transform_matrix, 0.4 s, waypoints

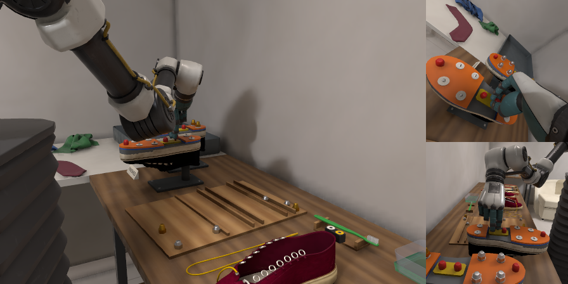R 598 -354 171, 0 0 -100, 93 37 0, 3, tips 16 37 124, 22 49 124, 7 60 125, -10 43 56, -22 42 51. Base. Camera -530 -368 418, 97 -10 -24, -10 -99 -1
matrix: -0.368 0.930 0.001 0.598 0.930 0.368 -0.002 -0.354 -0.002 0.000 -1.000 0.171; gripper: 0.003; thumb: 0.016 0.037 0.124; index: 0.022 0.049 0.124; middle: 0.007 0.060 0.125; ring: -0.010 0.043 0.056; little: -0.022 0.042 0.051
base: 0.000 0.000 0.000

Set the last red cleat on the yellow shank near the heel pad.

matrix: -0.369 0.930 -0.002 0.598 0.930 0.369 -0.001 -0.352 0.000 -0.002 -1.000 0.169; gripper: 0.000; thumb: 0.015 0.046 0.121; index: 0.023 0.049 0.124; middle: 0.006 0.052 0.122; ring: -0.011 0.043 0.056
